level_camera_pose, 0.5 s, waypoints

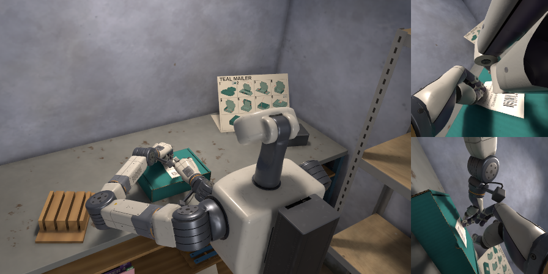R -29 958 1243, -12 56 82, -66 -66 36, 26, tips 15 26 124, 23 67 126, 6 67 125, -10 40 66, -21 39 60. L -85 1002 1353, 17 90 40, -37 43 -82, 0, tips 15 -48 122, 24 -51 126, 5 -48 123, -10 -43 56, -22 -42 51. Base. Camera 1923, 4 54 84, 100 -8 0
R493739561488556582434434536026t500500500i500500500m500500500r500500500l500500500 L479751588517590540463543418000t500500500i500500500m500500500r500500500l500500500 B500500500

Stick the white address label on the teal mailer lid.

R492740563488561578440433543016t500504500i500493500m500494500r500500499 L478753588518591538462542418000t503489494i497510496m500506497
